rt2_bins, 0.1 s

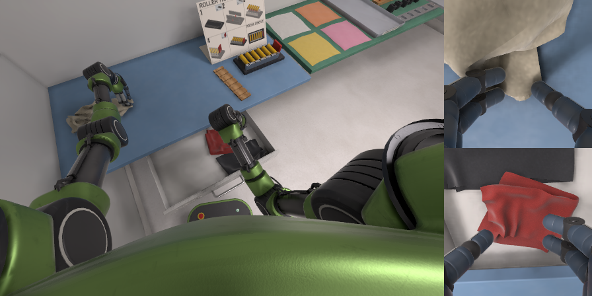R 459 -116 852, 10 4 -99, -37 93 0, 49, tips 0 -34 146, 12 33 147, -12 32 147. L 769 408 822, -6 0 -100, 100 -4 -6, 25, tips 0 22 146, 12 -21 147, -12 -21 147. Base. Head -9 66. Camera 93 -8 1544, 40 -6 -91, -15 -99 0

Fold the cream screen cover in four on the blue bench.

0 128 128 128 128 128 128 155 128 128 128 128 128 128 128 128 128 128 128 128 128 128 128 204 128 128 128 128 128 128 128 128 128 128 128 128 128 128
